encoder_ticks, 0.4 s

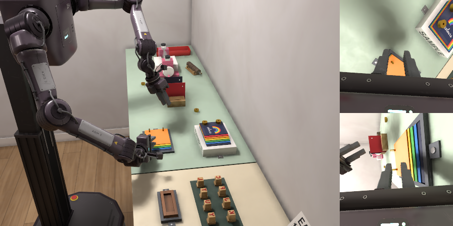R joints 22 33 -56 56 -34 43 93, 467 -88 55, 27 93 -26, 3 -28 -96, 17. L joints 85 30 -121 98 -43 -30 20, 515 107 143, 42 -5 -91, 66 -67 34, 28. Torso joints 945. Base. Camera 620 -1291 913, -5 86 -51, 100 5 -2
2297,2428,1415,2687,1659,2533,3103,17,3016,2388,670,3168,1554,1701,2271,28,945,0,0,2048

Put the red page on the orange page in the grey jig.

2225,2542,1434,2958,1776,2426,3021,17,3093,2540,633,3157,1543,1856,1964,28,944,0,0,2048
